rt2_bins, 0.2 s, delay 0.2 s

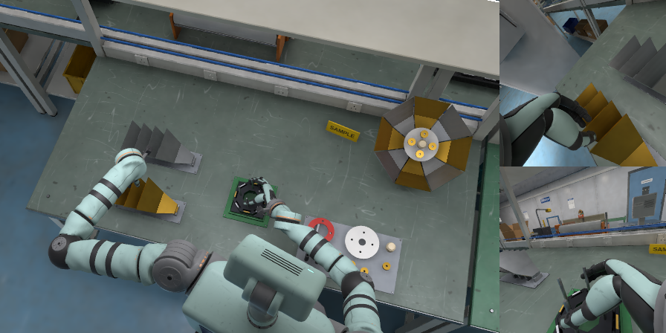R 385 263 92, -20 78 -59, 97 25 0, 68, tips 12 0 106, 17 80 106, 3 81 106. L 198 575 185, 7 -28 -96, 25 -93 28, 15, tips 13 -25 104, 20 -53 105, 5 -53 105. Base. Camera -157 -80 1718, 35 22 -91, 50 -87 -1

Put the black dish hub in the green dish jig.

0 129 126 125 134 129 128 87 128 128 128 128 128 128 128 128 128 128 128 128 128 128 128 206 128 128 128 128 128 128 128 128 128 128 128 128
